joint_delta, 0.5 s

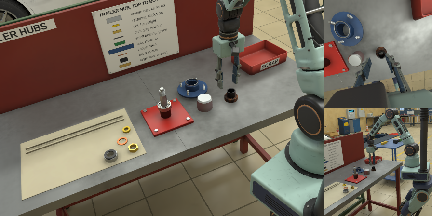R joints 15 25 -4 109 3 46 -5, 472 -137 944, 1 1 -100, -25 -97 -1, 52. Torso joints 358. Base. Camera -215 567 1619, 68 -39 -62, -59 -80 -13

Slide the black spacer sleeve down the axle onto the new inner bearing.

R514508497506500484483500 B500500500
